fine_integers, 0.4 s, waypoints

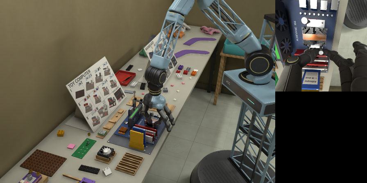R 604 -56 67, 0 0 -100, -77 64 0, 10, tips 0 -18 175, 30 100 175, 0 15 178, -30 96 176. Camera 1098 1171 1015, -27 -82 -50, -95 30 1
60427,-5559,6682,13302,-28398,36,1016,0,-1831,17545,3035,9967,17450,0,1515,17777,-3034,9592,17551

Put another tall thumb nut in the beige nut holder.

60445,-5521,6945,16078,-26924,-8,0,0,-1003,17258,3034,9872,17502,0,127,17262,-3034,9466,17612
